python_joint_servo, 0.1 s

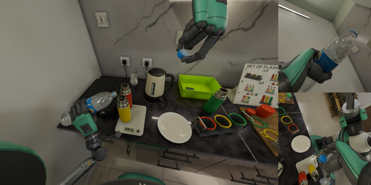R joints 126 28 -89 85 134 -116 -146, 388 -65 458, 27 33 -91, -79 -47 -40, 23, tips 15 27 124, 23 65 125, 7 66 125, -10 43 56, -22 42 51. L joints -30 29 -18 122 -116 -79 125, 350 314 204, 86 52 0, 12 -20 -97, 44, tips 20 -17 123, 19 -79 125, 3 -74 128, -12 -77 121, -28 -80 109. Torso joints 347. Base. Head 10 40. Camera 100 15 551, 73 13 -67, 17 -99 -1
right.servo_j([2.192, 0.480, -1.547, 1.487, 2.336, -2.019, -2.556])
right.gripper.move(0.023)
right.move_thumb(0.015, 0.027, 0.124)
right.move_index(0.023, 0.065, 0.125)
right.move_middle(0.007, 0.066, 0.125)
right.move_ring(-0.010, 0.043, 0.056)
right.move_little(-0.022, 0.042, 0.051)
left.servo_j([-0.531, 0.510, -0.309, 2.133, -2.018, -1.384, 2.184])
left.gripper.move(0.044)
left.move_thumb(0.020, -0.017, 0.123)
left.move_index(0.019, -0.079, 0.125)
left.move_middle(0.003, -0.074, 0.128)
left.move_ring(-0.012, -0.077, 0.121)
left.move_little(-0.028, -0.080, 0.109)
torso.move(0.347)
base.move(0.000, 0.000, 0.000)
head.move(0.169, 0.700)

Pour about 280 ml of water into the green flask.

right.servo_j([2.193, 0.483, -1.547, 1.490, 2.337, -2.018, -2.555])
right.gripper.move(0.008)
right.move_thumb(0.018, 0.047, 0.118)
right.move_index(0.022, 0.054, 0.122)
right.move_middle(0.006, 0.058, 0.122)
left.servo_j([-0.551, 0.516, -0.298, 2.147, -2.028, -1.358, 2.099])
left.gripper.move(0.029)
left.move_thumb(0.020, -0.062, 0.108)
left.move_index(0.020, -0.062, 0.123)
left.move_middle(0.004, -0.051, 0.120)
left.move_ring(-0.012, -0.072, 0.120)
left.move_little(-0.028, -0.078, 0.109)
